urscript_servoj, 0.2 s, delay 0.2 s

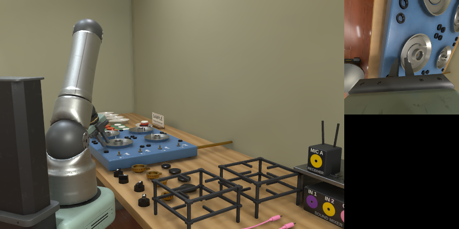R joints -16 33 22 111 -67 38 17, 546 224 934, 47 -17 -87, 82 -28 49, 14. Torso joints 535. Base. Camera -657 -598 1307, 91 38 -17, 38 -93 -1
servoj([-0.2754, 0.5763, 0.3753, 1.9391, -1.1674, 0.6615, 0.2884])
rq_move(222)
set_torso([0.535])
set_base([0.000, 0.000, 0.0000])

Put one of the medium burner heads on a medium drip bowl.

servoj([-0.1579, 0.4565, 0.4430, 2.0206, -0.9627, 0.7364, 0.2679])
set_torso([0.534])
set_base([0.000, 0.000, 0.0002])
